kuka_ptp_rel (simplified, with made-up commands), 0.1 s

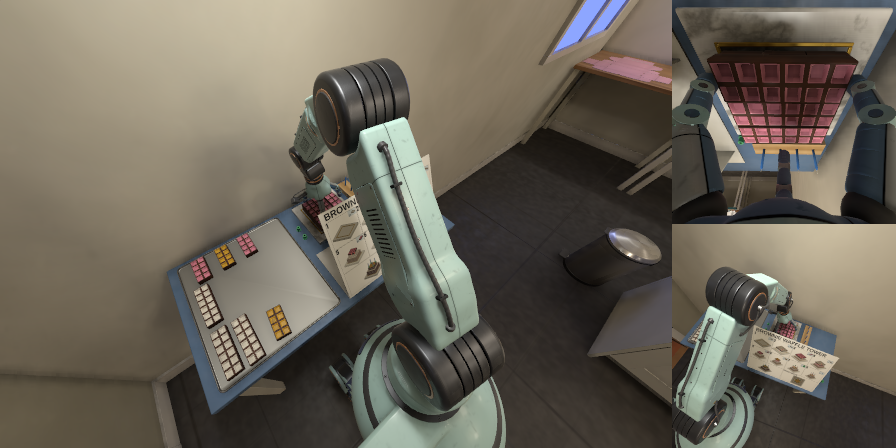R joints 9 36 96 -15 40 31, 508 -132 68, 0 -19 -98, 87 -48 9, 142, tips 0 -83 146, 69 40 147, -64 37 148. Torso joints 279. Base. Camera 32 166 700, 48 -36 -80, -60 -80 0

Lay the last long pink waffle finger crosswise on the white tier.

PTP_REL {A1 0.04, A2 0.21, A3 -0.06, A4 -0.03, A5 -0.15, A6 0.01}
GRIP(139.2)
